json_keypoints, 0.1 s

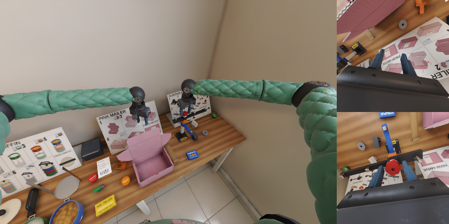R 742 -162 275, -1 1 -100, -34 94 1, 51. L 676 122 281, 1 0 -100, 37 93 0, 46. Base. Camera 149 -6 864, 72 -5 -69, -7 -100 0
{"right": {"points": [743.3, -162.5, 394.9, 754.4, -195.1, 274.6, 730.4, -128.3, 275.2]}, "left": {"points": [674.7, 121.9, 401.3, 687.8, 152.1, 281.3, 663.6, 90.9, 281.3]}, "base": [0.0, 0.0, 0.000]}

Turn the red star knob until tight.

{"right": {"points": [743.9, -162.1, 394.5, 753.6, -172.6, 274.3, 731.6, -150.9, 274.6]}, "left": {"points": [674.7, 121.7, 401.1, 687.8, 152.0, 281.1, 663.6, 90.8, 281.0]}}
